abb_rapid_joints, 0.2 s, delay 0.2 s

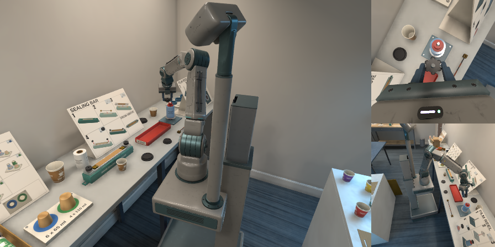R joints 84 22 40 99 -29 44 -147, 384 -468 195, 16 -36 -92, -90 -43 1, 41. Torso joints 423. Base. Camera -177 815 694, 28 -85 -44, -95 -32 1
MoveAbsJ [84.5,21.7,39.7,99.0,-29.5,44.2,-147.0], vmax, fine, tool0;
g_MoveTo 41.0;
Set_torso [423.3];
Set_base [0.0,0.0,0.0];

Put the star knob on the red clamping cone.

MoveAbsJ [85.1,25.0,38.5,95.3,-30.3,44.3,-149.1], vmax, fine, tool0;
g_MoveTo 31.4;
